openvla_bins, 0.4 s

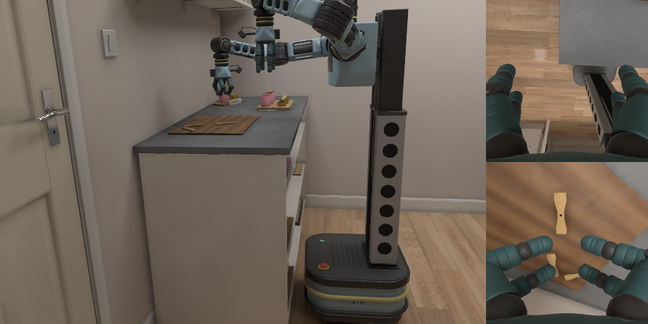R -86 -285 1822, 4 96 27, 35 24 -90, 25, tips 19 -21 108, 19 21 109, -19 20 109, -19 -21 109. L 78 -323 1416, 4 96 27, 15 -28 95, 112, tips 19 66 131, 19 -66 131, -19 -66 131, -19 66 131. Base. Camera 1171, -4 -96 -27

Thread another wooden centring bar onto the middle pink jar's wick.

132 170 148 128 128 128 53 128 129 128 128 128 129 128 128 129 128 128 129 128 128 128 128 128 128 255 128 128 128 128 128 128 128 128 128 128 128 128 128 128 128
